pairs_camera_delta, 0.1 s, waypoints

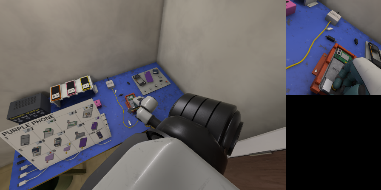R -44 95 773, -9 61 79, -45 -73 51, 3, tips 18 32 107, 19 57 102, 7 43 74, -10 40 66, -21 39 59. Base. Head -47 55. Camera 717, 0 -57 -82

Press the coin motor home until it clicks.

position x=+3 y=+13 z=+9 rotation rx=-1.8 ry=+1.1 rz=-0.7 grip=+4 thumb thumb_x=+0 thumb_y=+1 thumb_z=-1 index index_x=-3 index_y=+10 index_z=+11 middle middle_x=+0 middle_y=+0 middle_z=+0 ring ring_x=+0 ring_y=+0 ring_z=+0 little little_x=+0 little_y=+0 little_z=+0 | base forward=+0 left=-1 turn_left=+0.0
